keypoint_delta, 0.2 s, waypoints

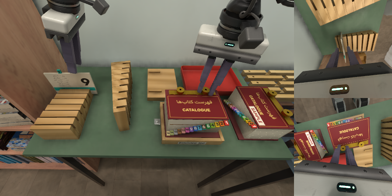R 174 296 284, 0 100 0, -93 0 37, 21. L -229 270 365, -26 97 1, -1 1 -100, 34. Base. Head 0 50. Camera 421, 0 77 64, 100 0 0

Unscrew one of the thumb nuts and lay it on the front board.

R500501499478499527520499475 L500500500502500499500501499 B500500500
